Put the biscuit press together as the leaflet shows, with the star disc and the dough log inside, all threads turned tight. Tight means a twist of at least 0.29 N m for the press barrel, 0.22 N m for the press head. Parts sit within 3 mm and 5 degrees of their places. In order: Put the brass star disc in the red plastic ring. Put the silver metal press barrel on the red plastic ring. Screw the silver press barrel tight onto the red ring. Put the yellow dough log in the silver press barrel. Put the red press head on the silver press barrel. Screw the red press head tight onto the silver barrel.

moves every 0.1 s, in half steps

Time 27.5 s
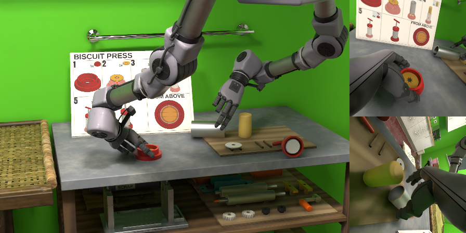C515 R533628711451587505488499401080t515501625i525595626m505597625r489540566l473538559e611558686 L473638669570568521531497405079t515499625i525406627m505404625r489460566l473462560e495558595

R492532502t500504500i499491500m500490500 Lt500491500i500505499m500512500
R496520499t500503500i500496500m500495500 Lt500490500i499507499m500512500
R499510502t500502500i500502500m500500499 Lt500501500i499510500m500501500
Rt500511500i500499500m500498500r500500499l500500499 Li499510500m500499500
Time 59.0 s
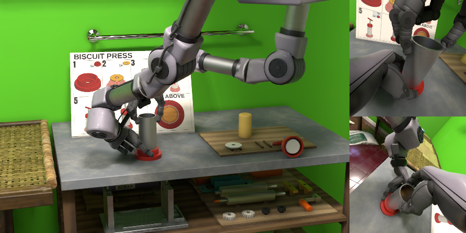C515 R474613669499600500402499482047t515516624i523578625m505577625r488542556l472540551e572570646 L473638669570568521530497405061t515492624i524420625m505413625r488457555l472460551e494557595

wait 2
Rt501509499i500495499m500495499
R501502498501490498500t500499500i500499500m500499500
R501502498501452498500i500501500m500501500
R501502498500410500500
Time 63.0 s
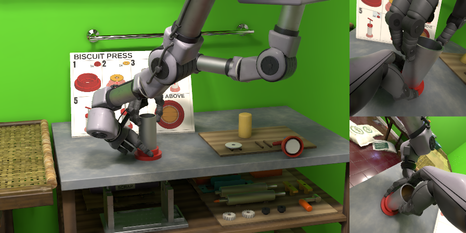C515 R475614669500600500418500443051t514513625i523580626m505579626r489540558l473538554e567569653 L473638669570568521531497405061t515492624i524419625m505413625r488457555l472460551e494557595

R500498500500384500500t500497500i500503500m500503500
R500498500498382499500t500496500i500505500m500505500r500500503l500500502
R500500500498386499500t501497500i500503500r500500505l500500504
R500498500498386499500t501499500m500502500r500500505l500500504
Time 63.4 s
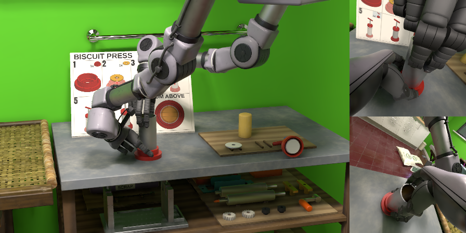C515 R475614669500600500486500401059t514510625i524584626m505584626r489540562l473538557e550562665 L473638669570568521531497405061t516492624i524419625m505413625r488457555l472460551e494557595

R498498499498390499500r500500504l500500503
R500498500498428499500r500500503l500500502
R501498498
R503500499501496498500
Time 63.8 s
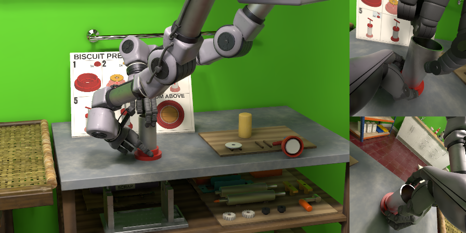C515 R475614669500600499528500404059t515510625i524583626m505584626r489540566l473538559e538555668 L473638669570568521531497405061t515492624i524419625m505413625r488457555l472460551e494557595

hold
R500500500
Rt500502500i500499500m500498500
Rt500505500i500495500m500494500
R500500500500504500500t500508500i499492500
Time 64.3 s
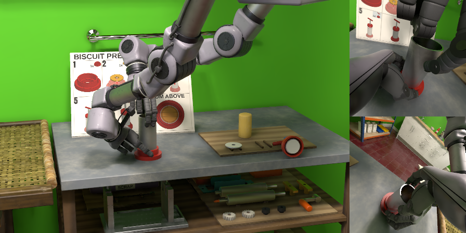C515 R474613669500600500528500404055t515512625i524582626m505582626r489540566l473538559e537555668 L473638669570568521531497405061t515492624i524419625m505413625r488457555l472460551e494557595

Rt500504500i500495500m500494500
R501500498500512500500t500499500i500499500m500494500
R501502498500548500500t501505499i500497499m500497499
R502502501500588500500t501513498i500494499m500495498r500500498l500500498
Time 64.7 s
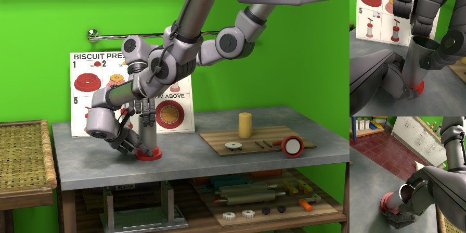C515 R474613669500600500512500401049t514513624i523578625m505577626r489540566l473538559e541557667 L473638669570568521531497405061t515492624i524419625m505413625r488457555l472460551e494557595

R503502502500608500500t502520497i499492499m500494498r500500497
R503502499500616500500t502517498m500492498l500500497
R503502499500618500500t503518498i499490499m500490498r500500497
R504502498500618500500r500500497l500500498
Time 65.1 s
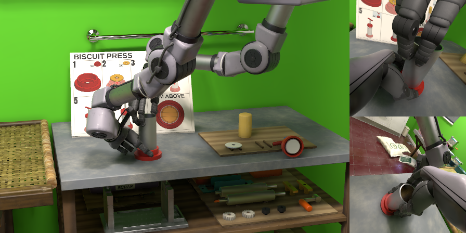C515 R474614669501600500438501422047t514516624i523578625m505577625r489540562l473538556e559567660 L473638669570568521531497405061t515492624i524419625m505413625r488457555l472460551e494557595

R504502498501614503500l500500498
R502502497501608503500r500500497l500500498
R501500498499570502500
R501500498500528500500t504518497r500501497l500501498
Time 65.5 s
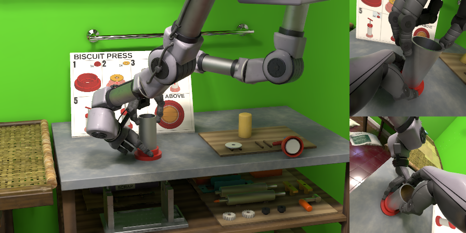C515 R474614669500600499402500480047t513516624i523578625m505577625r489540559l473538554e571570647 L473638669570568521531497405061t515492624i524419625m505413625r488457555l472460551e494557595

hold
hold
R501500498500498500500t503514498i499493499m500493498r500501499l500500499
R501502498500488500500t501505500i500498500m500498500r500500501l500499500
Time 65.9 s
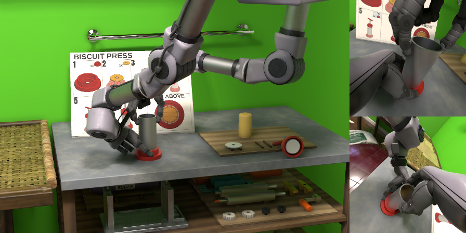C515 R474614669500600500402500482047t514515625i523578625m505577625r488541557l473538552e571570646 L473638669570568521530497405061t515492624i524420625m505413625r488457555l472460551e494557595

R501502498500450500500t500499500i500501500m500501500l500500501
R501502498500410500500r500499501l500500501
R502502501500390500500t500499500i500501500m500501500
R502500501500384500500i500501500m500501500
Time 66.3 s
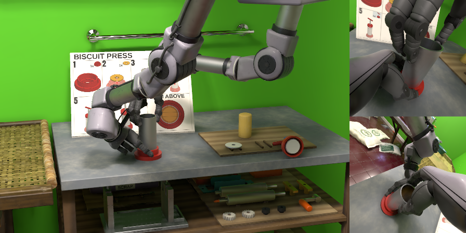C515 R475614669500600501424501435051t514513625i523579625m505579626r488540558l473538553e563568657 L473638669570568521531497405061t515492624i524419625m505413625r488457555l472460551e494557595

R500498500498384499500t499497500i500503500m500503500
R500498500498384499500t500496500i500505500m500505500r500500502l500500502
R499498502498384499500i500503500r500500505l500499504
R500498500498392499500t501499500m500502500r500499506l500499505
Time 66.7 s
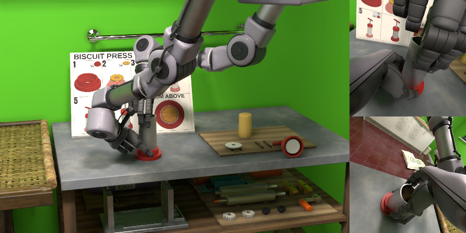C515 R475614669499600500497500400058t514510625i524583626m505583626r489540560l473538555e545560666 L473638669570568521531497405061t515492624i524419625m505413625r488457555l472460551e494557595

R500498500499428497500r500500505
R501498498501474498500r500500503l500500502
Rl500500501
Rr500500501l500500501
